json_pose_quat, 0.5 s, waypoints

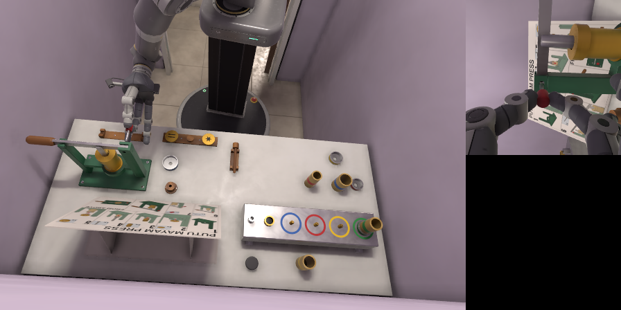R 560 -226 1022, 99 11 -5, -5 0 -100, 11, tips 0 -19 175, 30 94 176, 0 15 177, -30 97 176. Base. Camera 951 95 1771, -43 0 -90, -17 98 8
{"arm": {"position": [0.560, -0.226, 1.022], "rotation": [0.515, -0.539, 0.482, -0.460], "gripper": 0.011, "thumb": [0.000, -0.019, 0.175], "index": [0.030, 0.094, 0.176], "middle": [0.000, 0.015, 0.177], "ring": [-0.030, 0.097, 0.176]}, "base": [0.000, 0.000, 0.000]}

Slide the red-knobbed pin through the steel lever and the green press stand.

{"arm": {"position": [0.569, -0.223, 1.022], "rotation": [0.515, -0.540, 0.483, -0.460], "gripper": 0.000, "thumb": [0.000, 0.006, 0.163], "middle": [0.000, -0.022, 0.155]}}
